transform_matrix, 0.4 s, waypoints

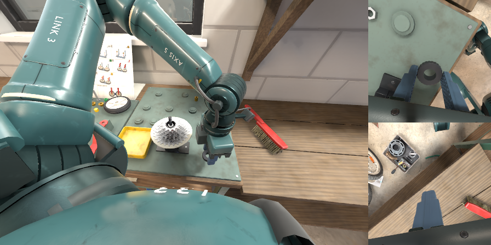R 361 -268 194, 0 0 -100, 0 100 0, 0. L 302 89 59, 1 0 -100, -77 -64 0, 39. Base. Head 33 45. Camera 97 45 390, 59 39 -71, 55 -84 0
right matrix: -1.000 -0.003 0.000 0.361 -0.003 1.000 0.001 -0.268 0.000 0.001 -1.000 0.194; gripper: 0.000
left matrix: 0.640 -0.768 0.005 0.302 -0.768 -0.640 0.000 0.089 0.003 -0.004 -1.000 0.059; gripper: 0.039
base: 0.000 0.000 0.000
head: 0.580 0.786

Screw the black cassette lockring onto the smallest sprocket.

left matrix: 0.904 -0.427 0.002 0.302 -0.427 -0.904 0.007 0.108 -0.001 -0.007 -1.000 0.105; gripper: 0.028
head: 0.577 0.786
